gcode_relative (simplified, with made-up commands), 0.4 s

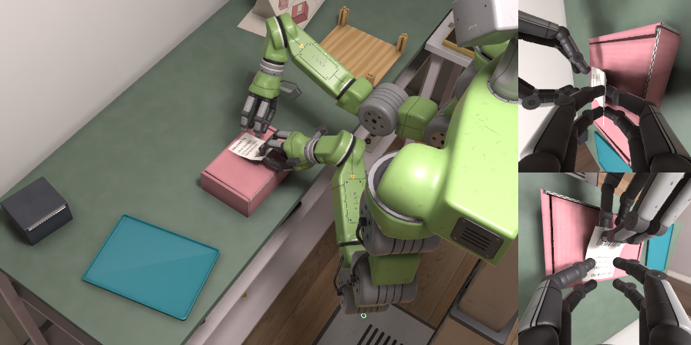R 558 -83 130, -8 52 -85, -12 84 53, 24, tips 18 -20 147, 18 20 147, -18 20 146, -18 -20 146. L 495 -56 109, 80 -1 -60, -60 2 -80, 0, tips 18 6 146, 18 -5 146, -18 -7 146, -18 5 146. Base. Camera -34 810 1365, 33 -51 -80, -82 -57 3

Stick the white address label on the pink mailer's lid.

T1 G91 G1 X2.0 Y33.7 Z-29.7 A0.0 B1.1 C-0.4 S24.7
T2 G91 G1 X-2.5 Y0.2 Z-9.3 A0.1 B4.1 C0.1 S0.0
